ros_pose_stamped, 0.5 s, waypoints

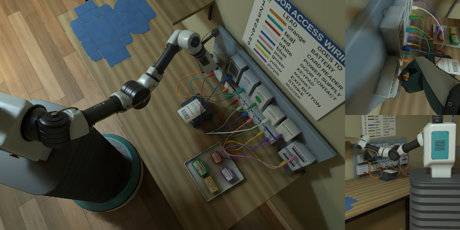R 566 -612 166, 56 -18 -81, -69 -64 -34, 0, tips 9 44 121, 15 64 127, 7 45 63, -10 43 56, -22 42 51. Base. Camera -109 -664 1216, 33 15 -93, 29 -95 -5
pose: {position: {x: 0.5661, y: -0.6117, z: 0.1662}, orientation: {x: -0.852, y: 0.424, z: -0.304, w: 0.047}}
gripper: {position: 0.0000}
thumb: {thumb_x: 0.0086, thumb_y: 0.0437, thumb_z: 0.1213}
index: {index_x: 0.0155, index_y: 0.0641, index_z: 0.1269}
middle: {middle_x: 0.0065, middle_y: 0.0449, middle_z: 0.0626}
ring: {ring_x: -0.0100, ring_y: 0.0431, ring_z: 0.0559}
little: {little_x: -0.0217, little_y: 0.0417, little_z: 0.0509}
base: {forward: 0.0000, left: 0.0000, turn_left: 0.000}

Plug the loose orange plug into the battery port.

pose: {position: {x: 0.5619, y: -0.6029, z: 0.1691}, orientation: {x: -0.880, y: 0.361, z: -0.307, w: 0.025}}
thumb: {thumb_x: 0.0153, thumb_y: 0.0544, thumb_z: 0.1173}
index: {index_x: 0.0186, index_y: 0.0433, index_z: 0.1203}
middle: {middle_x: 0.0065, middle_y: 0.0449, middle_z: 0.0627}
ring: {ring_x: -0.0101, ring_y: 0.0427, ring_z: 0.0558}
little: {little_x: -0.0210, little_y: 0.0409, little_z: 0.0516}
base: {forward: -0.0003, left: 0.0003, turn_left: 0.000}
